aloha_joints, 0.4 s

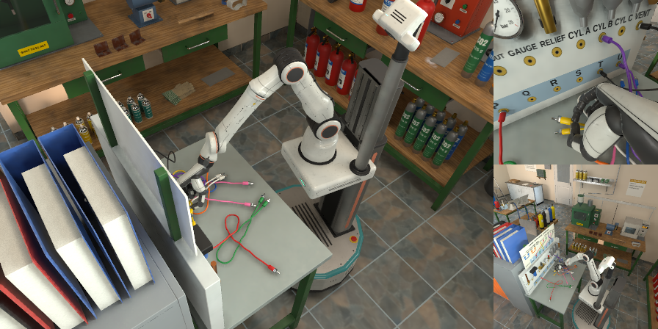R joints 7 24 120 88 23 -57, 667 65 65, 11 65 -75, 88 -42 -23, 0, tips 26 57 154, 31 75 157, 9 65 89, -15 61 79, -31 60 72. Torso joints 540. Base. Camera 831 953 1409, -26 -58 -77, -92 39 1
[0.129, 0.415, 2.089, 1.534, 0.401, -0.993, 0.00, 0.026, 0.057, 0.154, 0.031, 0.075, 0.157, 0.009, 0.065, 0.089, -0.015, 0.061, 0.079, -0.031, 0.060, 0.072, 0.540, 0.000, 0.000, 0.000]

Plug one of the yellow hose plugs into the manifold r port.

[0.041, 0.340, 2.143, 1.599, 0.152, -0.740, 0.00, 0.026, 0.071, 0.146, 0.029, 0.062, 0.148, 0.009, 0.064, 0.089, -0.015, 0.061, 0.079, -0.031, 0.059, 0.072, 0.540, 0.000, 0.000, 0.000]
